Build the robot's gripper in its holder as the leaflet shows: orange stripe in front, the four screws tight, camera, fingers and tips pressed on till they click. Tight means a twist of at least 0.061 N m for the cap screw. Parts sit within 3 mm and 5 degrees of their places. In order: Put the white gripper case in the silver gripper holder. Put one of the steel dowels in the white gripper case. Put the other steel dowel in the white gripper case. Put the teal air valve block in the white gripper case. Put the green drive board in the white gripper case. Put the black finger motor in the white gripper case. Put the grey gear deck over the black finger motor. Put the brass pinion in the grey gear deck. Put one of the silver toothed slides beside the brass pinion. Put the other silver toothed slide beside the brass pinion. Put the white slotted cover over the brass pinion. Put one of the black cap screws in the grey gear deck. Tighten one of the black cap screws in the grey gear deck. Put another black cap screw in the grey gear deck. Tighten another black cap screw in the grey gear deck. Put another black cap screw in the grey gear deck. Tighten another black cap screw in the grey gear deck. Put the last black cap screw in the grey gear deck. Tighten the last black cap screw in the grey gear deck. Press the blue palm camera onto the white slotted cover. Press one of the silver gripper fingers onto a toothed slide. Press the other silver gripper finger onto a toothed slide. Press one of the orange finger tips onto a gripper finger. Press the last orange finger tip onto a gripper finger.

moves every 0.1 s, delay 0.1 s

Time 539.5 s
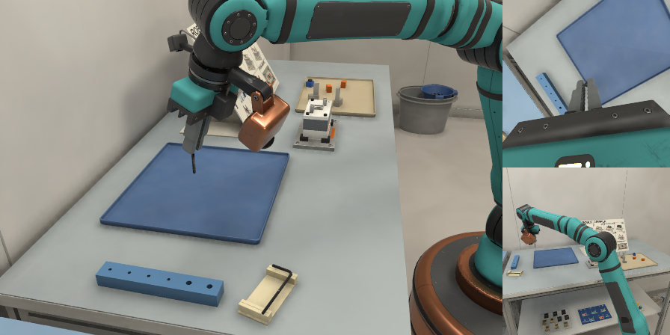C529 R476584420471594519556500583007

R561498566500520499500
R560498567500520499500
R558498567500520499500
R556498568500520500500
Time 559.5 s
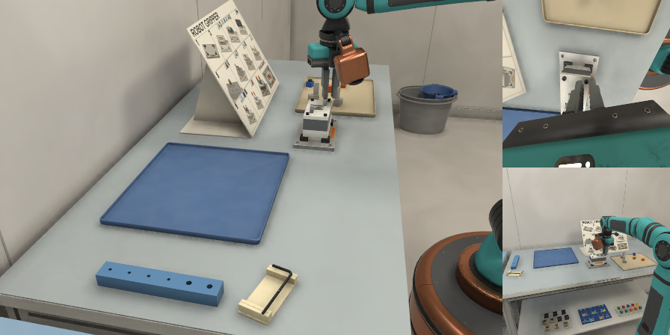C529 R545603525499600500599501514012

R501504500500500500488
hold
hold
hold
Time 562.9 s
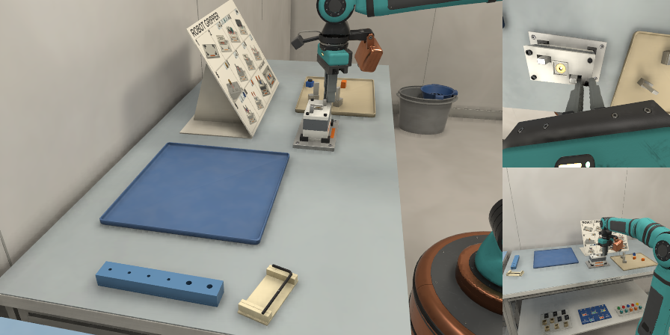C529 R545604525499600500487500599012

R501488500500457500500
R501493500500441500500
R501496500500435500500
R501498500501433500500
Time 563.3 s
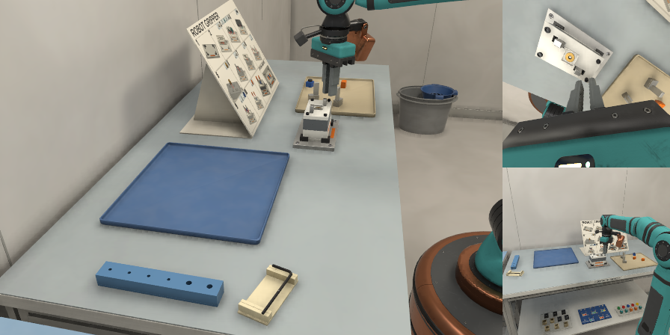C529 R545601525500600500449500586012

R501499500501433500500
R501499500501433500500
R501499500500433500500
R501499500500433501500
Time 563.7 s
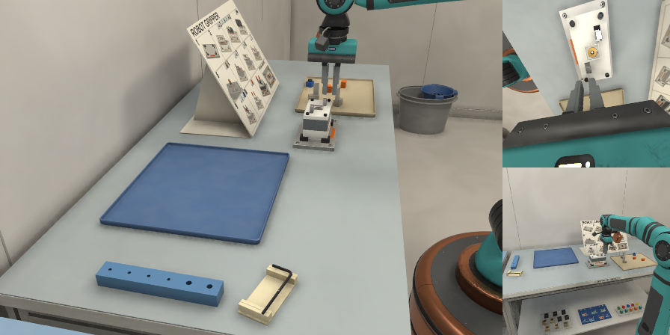C529 R545601525500600500401500511012

R501499500500433501500
R502499499500434501500
R501499499500433500500
R501499500500433500500
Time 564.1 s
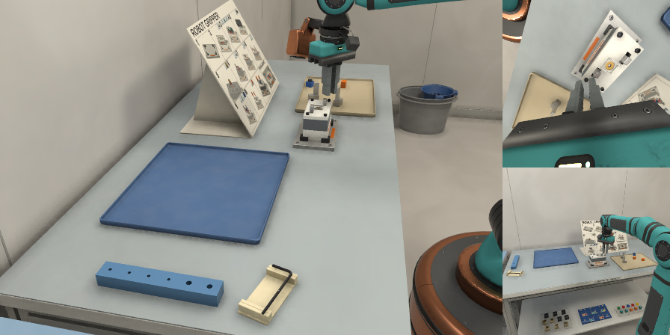C529 R545601525500600500424500435012

R501499500500433500500
R501499500500434500500
R501499500500434500500
R501499500500433500500
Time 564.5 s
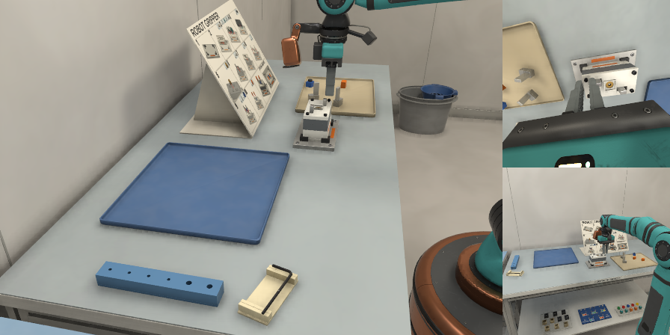C529 R545601525500600500495500400012

R501499500500433500500
R501498500500433500500
R501498500500434500500
R501499500500433500500
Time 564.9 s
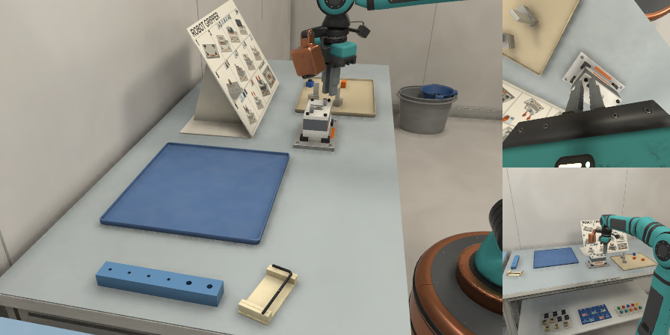C529 R545601525500600500569500428012

R501499500500433500500
R501499500500435500500
R501503500500452500500
R501508500500474500500
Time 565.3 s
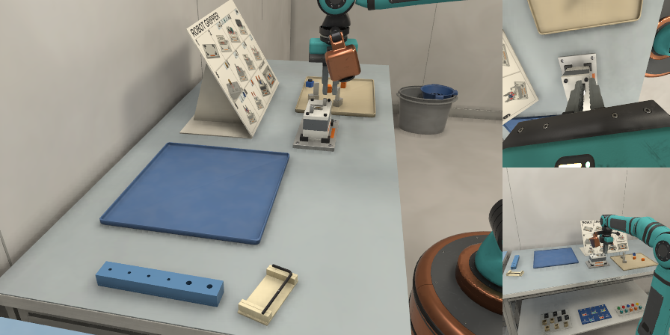C529 R545601525499600500600501500012

R501512500
R501512500
R501508500
R501503499500500500488
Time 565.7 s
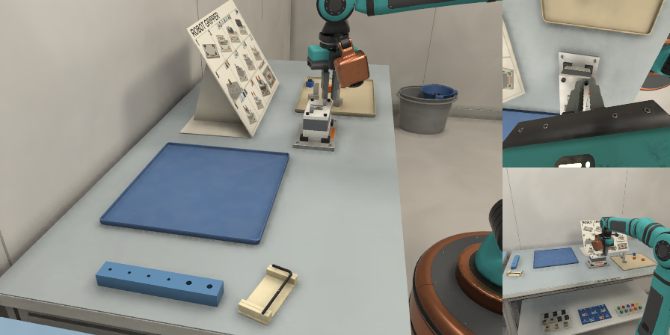C529 R545605525499600500599501514012

hold
hold
hold
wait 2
R501499500500523500500
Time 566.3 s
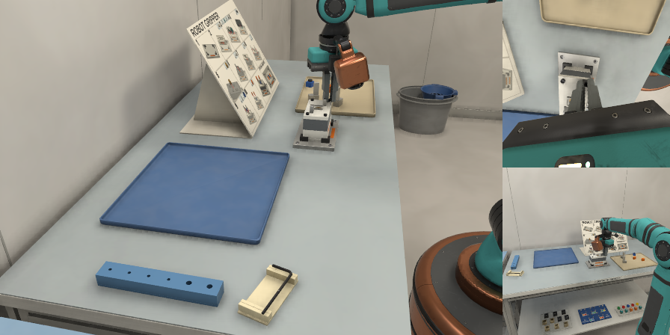C529 R545605525499600500599501514007

R501499500499546500500
R501499500499563500500
R501499500499566500500
R501499500500566500500
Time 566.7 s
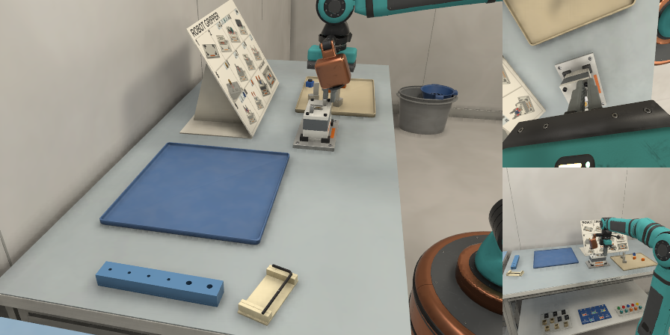C529 R545605525500600500592500462007

R501499500500567500500
R501499500500567500500
R501499500500567500500
R501499499500566500500
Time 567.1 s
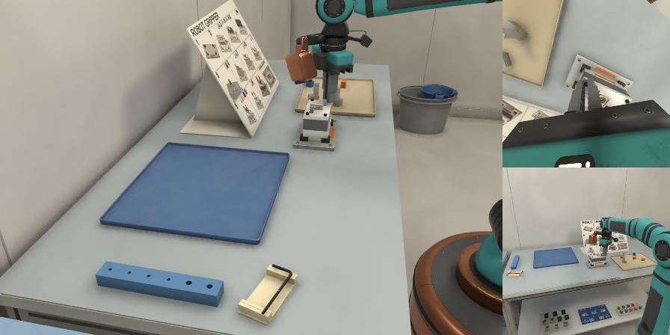C529 R545605525500600500535500406007

R501499499500566500500
R501499499500566500500
R501499499500567500500
R501499499500567500500
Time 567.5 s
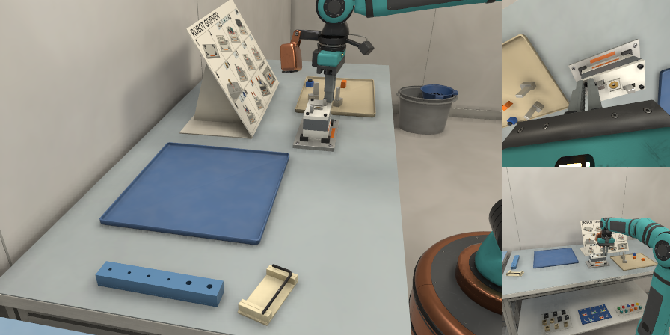C529 R545605525500600500457500410007

R501499499500567500500
R501499499500567500500
R501499499500567500500
R501499499500567500500
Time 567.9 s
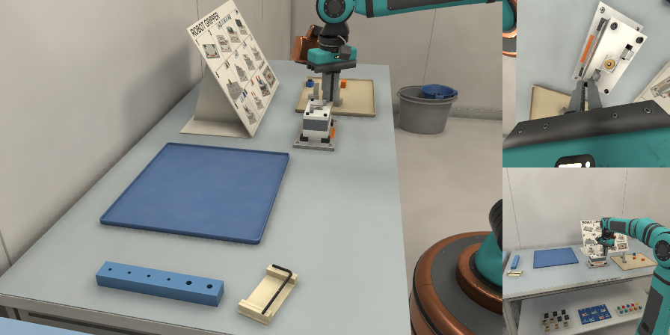C529 R545606525500600500408500461007

R501499499500566500500
R501499499500566500500
R501499499500566500500
R501499499499567500500
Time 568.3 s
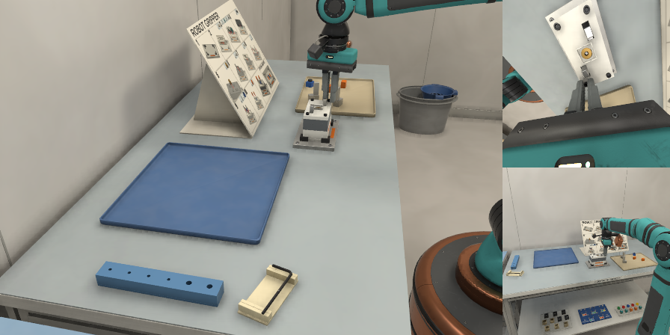C529 R545606525500600500413500549007

R501499499499567500500
R501499499499564500515
R501499499500546500504
R501499499500524500500
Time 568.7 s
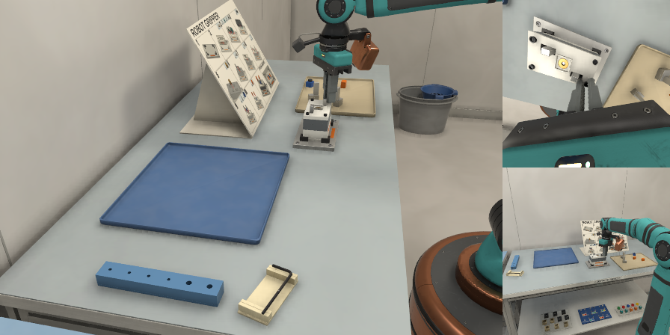C529 R545606525500600500466500594008

R501499500
R501498500499501500500
R501493500
R501486500500497500500
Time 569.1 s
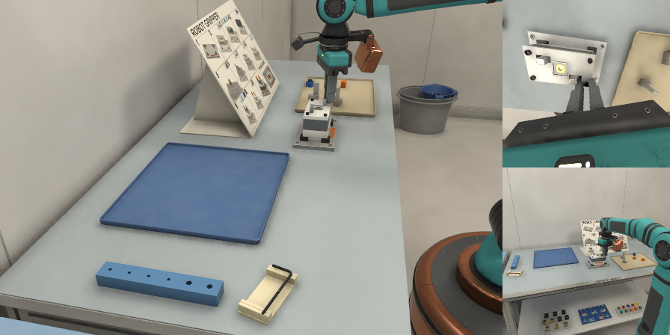C529 R545605525500600500487500599011

R501485500500479500500
R501487500500458500500
R501493500500441500500
R501496500500435500500
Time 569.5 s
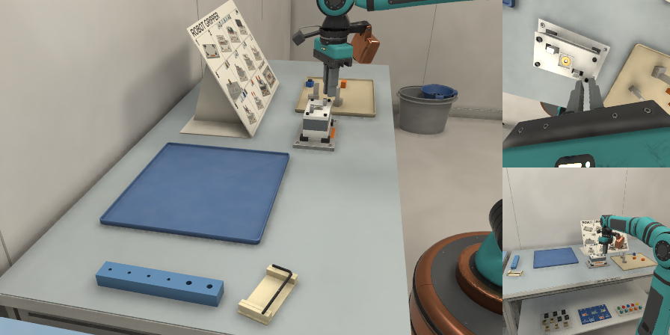C529 R545601525500600500457500591011

R501498500500433501500
R501499500500433501500
R501499500501433501500
R501499500501433500500
